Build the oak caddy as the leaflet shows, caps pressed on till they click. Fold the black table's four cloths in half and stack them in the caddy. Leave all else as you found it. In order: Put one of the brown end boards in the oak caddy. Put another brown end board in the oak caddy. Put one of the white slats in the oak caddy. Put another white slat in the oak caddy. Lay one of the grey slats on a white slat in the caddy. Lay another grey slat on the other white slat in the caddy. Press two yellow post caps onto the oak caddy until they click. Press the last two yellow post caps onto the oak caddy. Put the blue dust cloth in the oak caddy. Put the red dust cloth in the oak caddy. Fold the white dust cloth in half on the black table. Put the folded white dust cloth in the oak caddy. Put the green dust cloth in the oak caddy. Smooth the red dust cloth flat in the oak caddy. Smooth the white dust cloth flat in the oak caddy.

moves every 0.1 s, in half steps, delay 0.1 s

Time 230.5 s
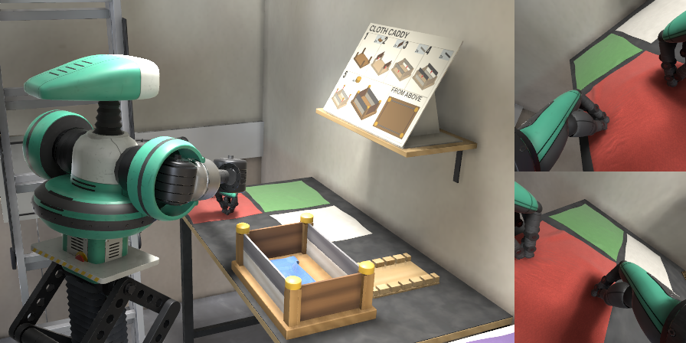C520 R473712740497599512593498537000t515552623i523545624m507554625r490541557l478541552e483645647 L460710778506599490407502462000t514458626i524451625m507448626r490460566l478461560e376649717

Rr499501499 Lt504467486i495514494m498513492r500500497l501500497
Rr499501499 Lt507455475i492521489m497519487
Lr500500497l501500497
Rr500501500 Lr500500497l501500497
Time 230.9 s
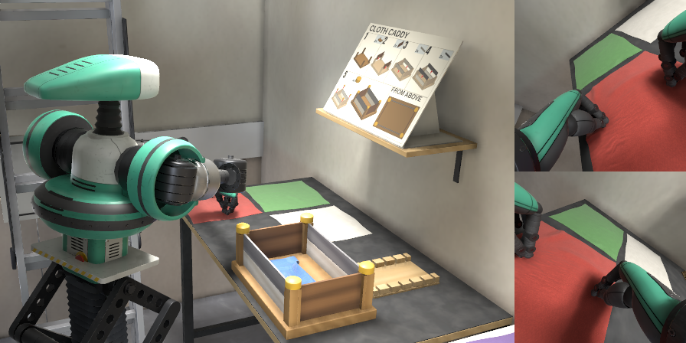C520 R473712740497599512593498537000t515552623i524546624m507554625r490542556l478542551e483645647 L460710778506599490407502462000t514452624i523451625m505449625r490460563l479461557e376649717

hold
Lt506462477i492519490r500500497l500500498
Lr500500497l500500498
Ll500500498
Lr500499498l500499498
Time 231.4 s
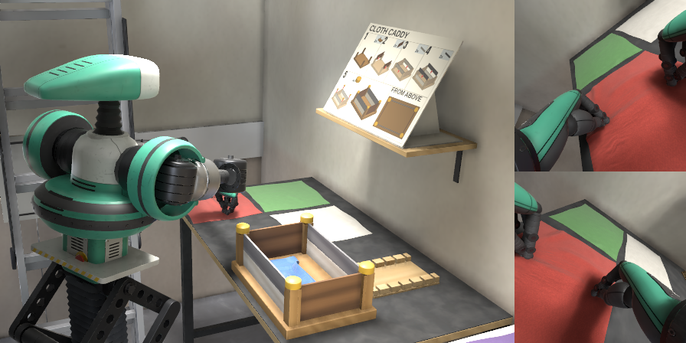C520 R473712740497599512593498537000t515552623i524546624m507554625r490543556l478542551e483645647 L460710778506599490407502462000t515450624i525452625m506450625r491460559l479461554e376649717

hold
Lr499499499l500499499
Lr499499499l500499499
hold
Lr500499499l500499499
Lr500499499
Lr500498499
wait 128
R495496498t505529483i494487493m498484491 L499494503t505467481i493516492m499515490r500500501
